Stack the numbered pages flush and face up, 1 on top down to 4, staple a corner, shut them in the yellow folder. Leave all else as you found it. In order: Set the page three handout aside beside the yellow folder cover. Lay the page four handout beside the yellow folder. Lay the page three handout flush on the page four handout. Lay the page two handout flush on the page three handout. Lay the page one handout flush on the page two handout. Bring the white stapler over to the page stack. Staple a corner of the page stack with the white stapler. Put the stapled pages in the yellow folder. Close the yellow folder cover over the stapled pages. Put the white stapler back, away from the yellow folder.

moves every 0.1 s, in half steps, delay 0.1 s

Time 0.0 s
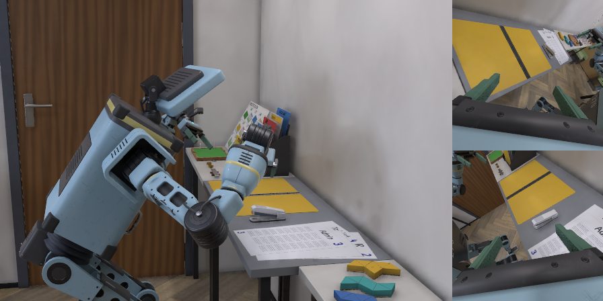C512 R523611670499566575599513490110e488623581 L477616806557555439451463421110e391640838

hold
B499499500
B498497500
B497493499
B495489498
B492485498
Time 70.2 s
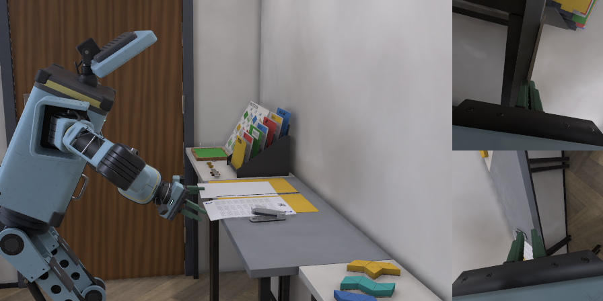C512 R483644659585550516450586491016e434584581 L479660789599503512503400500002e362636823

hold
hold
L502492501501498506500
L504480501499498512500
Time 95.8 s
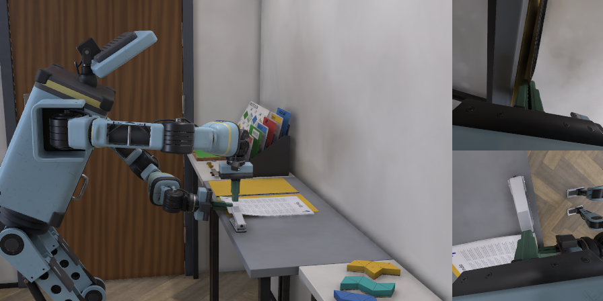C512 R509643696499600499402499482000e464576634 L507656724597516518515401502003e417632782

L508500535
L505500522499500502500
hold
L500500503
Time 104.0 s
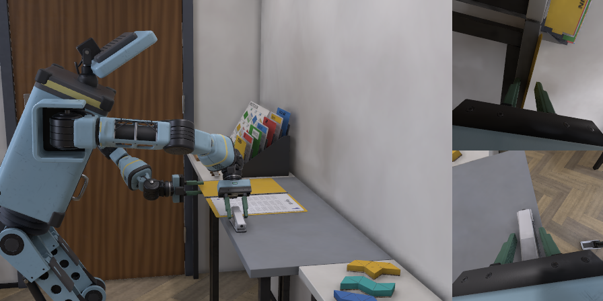C512 R511654683512577437402500480044e463580661 L477660802598500520500400500026e371623834

R500500500500500500471
L500500500500500500495
hold
L500500500500500500495
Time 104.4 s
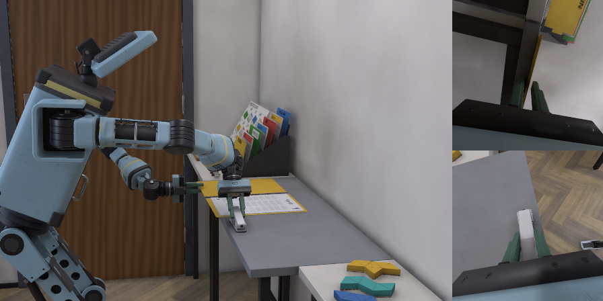C512 R511654683512577437402500480026e463580661 L477660802598500520500400500016e371623835

hold
L500500500500500500497
hold
L500500500500500500497
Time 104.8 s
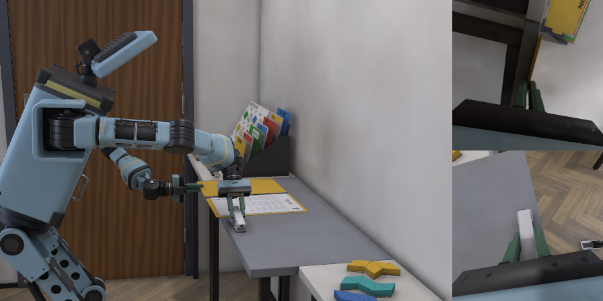C512 R511654683512577437402500480026e463580661 L477660802598500520500400500006e371623835

hold
hold
hold
hold
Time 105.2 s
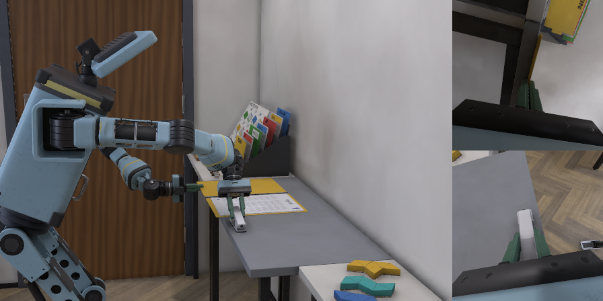C512 R511654683512577437402500480026e463580661 L477660802598500520500400500001e371623834

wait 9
R502494501 L500494500508500503500
R503484500 L500482497516500505500
R504468501 L502462494529500508500
R507456501 L503448490541500509500e509472517
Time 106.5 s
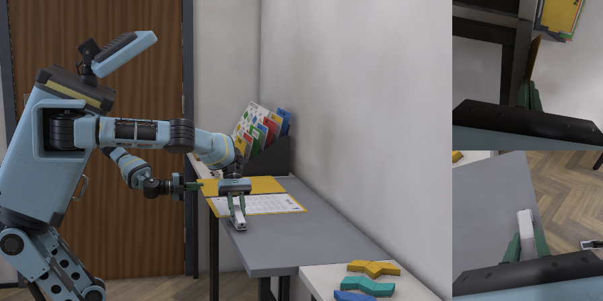C512 R511652683512576437402500480026e464579660 L477657802598500520502400492001e371623835

R509452502 L506438487550500511500
R509456502 L509434482554502512500
R507468501 L515434474557502512500
R507478501 L518436468557500512500
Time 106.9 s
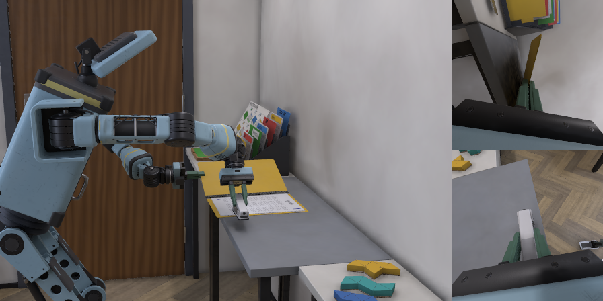C512 R513642684512577437402500480026e464574659 L478644798598500520509410457001e373617838

R504488501 L521442461557500512500
L522448456557502512500e545490495
L524452450557502512500
L526458444558502513500
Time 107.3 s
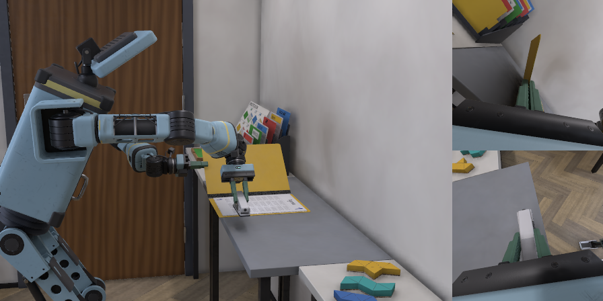C512 R514640684512577437402500481026e464573660 L483631789598500519515436424001e381615838

L527466440558500513500
L526474439557500512500
L527482437557502512500
L529490434560502512500e568498459
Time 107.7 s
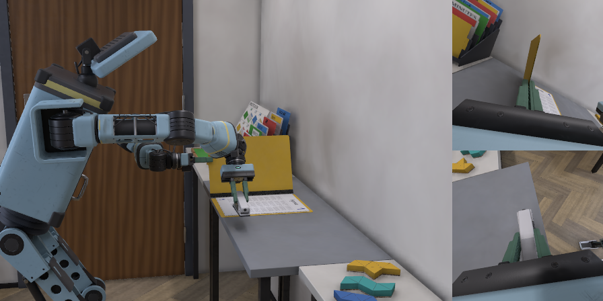C512 R514640684512577437402500481026e464573659 L488623776598500519518474405001e393616832

L528498433560500512500
L528508433557500512500
L528516435557500512500
L527524437557500512500
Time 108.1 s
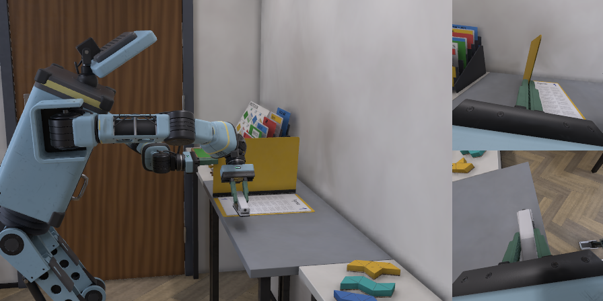C512 R514640684512577437402500481026e464573660 L494623759598500518518523404001e410616820

L527532440557500512500
L527538440557502512500e549496444
L523542445554502512500e543496445
L520544449551502512533e535498446
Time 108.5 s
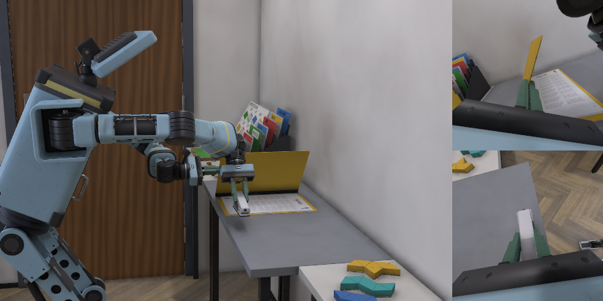C512 R514640684512577437402500481026e464573660 L499629748598500518515558420001e418616811

L513544457548502517500
L512544466541504525500
L509538479532506533500
L506532489525506540500
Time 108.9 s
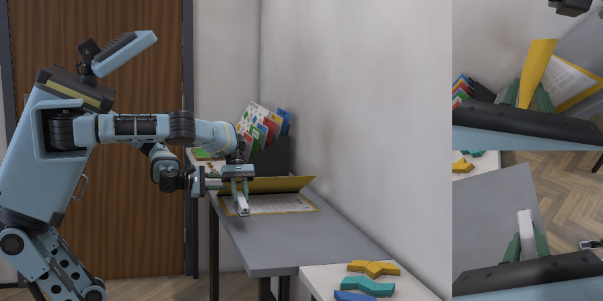C512 R514640684512577437402500481026e464573660 L502638739598509517502583444034e424615801

L505530494518504545500
L505532494512504550500
L506532492506504548500
L502532491501504544500
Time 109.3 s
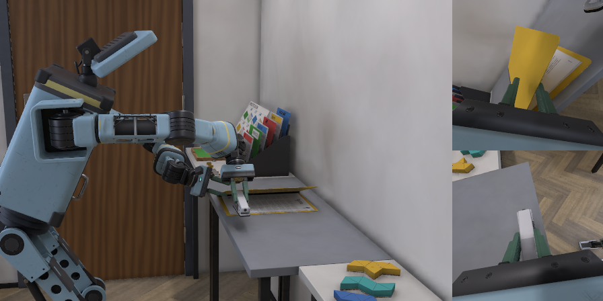C512 R514640684512577437402500481026e464573660 L503646737589543516468584456034e428609800

L495532491499504537500
L486530492498502529500e513480493
L476524491498500516500e512478497
L466514491497498508500e504490501
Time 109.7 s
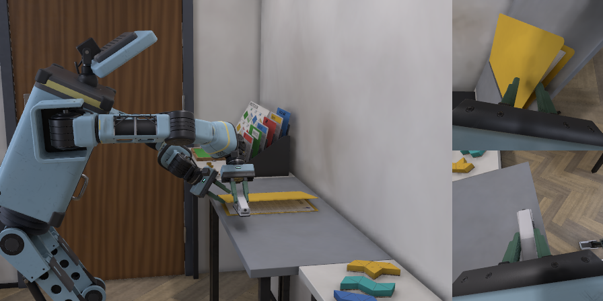C512 R514640684512577437402500481026e464573660 L501651735579560514451575456034e430607798

L453504491496496502500
L449496493493494499500
L458494495
L471494498496496499500
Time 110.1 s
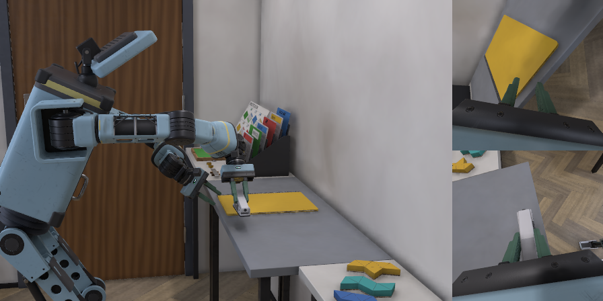C512 R514640684512577437402500481026e464573660 L492652733577562514451572452034e430607799

L486498499
hold
hold
R503500502500492500500 L498498503493494499500
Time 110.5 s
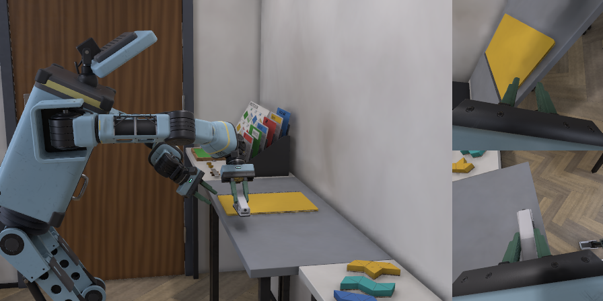C512 R514640684512577437402500481026e464573660 L489651733577562514452572450034e429607800

R511500506500480500500 L494496508486488499500
R521500512500462500500e501482488 L488492516475478496500
R529502518500446500500e504480485 L480488522464468494500
R534502522500438500500e503478474 L476488527455462495500
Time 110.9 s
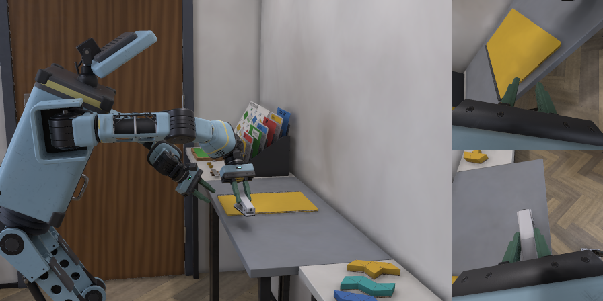C512 R517641686525577441408499461026e464571658 L487650735577562515460564435034e427609802

R535504523502434501500e503480467 L476486530451458494500
R537504524502432501500e503480464 L475486531449456493500
R536502526502432501500 L475484531449456493500
R537502527500430500500 L474486530449456493500
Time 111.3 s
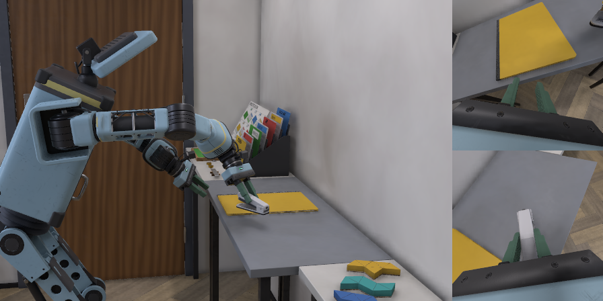C512 R525642691550577460438499421026e465567652 L482647742575565515487535407034e420616807

R539500528501428498500 L475484531451456492500
R537500527503430500500 L478486528455460492500
R534500524502432501500e498494458 L480488522459464493500
R531510522502438501500e498498468 L484492518470474496500
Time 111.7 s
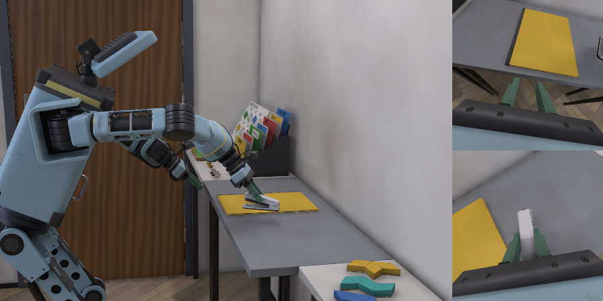C512 R534642697563577495493499400026e465565640 L476644749573567514522496402034e409623813

R528522520501448498500 L490496513481484498500
R517538514501464498500 L496500505491492498500
R509546507502480501500 L502498501
R503544502502492501500 L500500500500500500500
